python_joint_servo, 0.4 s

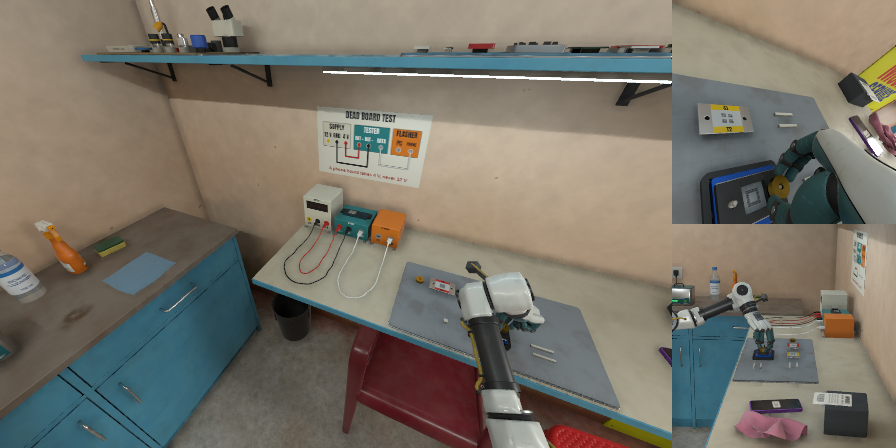R joints 23 16 87 -17 -91 58, 504 -425 51, 0 0 -100, 42 -91 0, 23, tips 16 31 123, 23 68 125, 6 69 124, -10 40 65, -21 39 59. Torso joints 412. Base. Camera 84 0 653, 82 3 -57, 4 -100 0
arm.servo_j([0.401, 0.273, 1.518, -0.304, -1.591, 1.010])
arm.gripper.move(0.023)
arm.move_thumb(0.016, 0.031, 0.123)
arm.move_index(0.023, 0.068, 0.125)
arm.move_middle(0.006, 0.069, 0.124)
arm.move_ring(-0.010, 0.040, 0.065)
arm.move_little(-0.021, 0.039, 0.059)
torso.move(0.412)
base.move(0.000, 0.000, 0.000)

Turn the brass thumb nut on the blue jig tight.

arm.servo_j([0.266, 0.447, 1.687, 0.097, -1.396, 0.588])
arm.gripper.move(0.033)
arm.move_thumb(0.015, 0.022, 0.125)
arm.move_index(0.024, 0.070, 0.126)
arm.move_middle(0.006, 0.069, 0.125)
arm.move_ring(-0.010, 0.041, 0.065)
base.move(0.000, 0.000, 0.001)
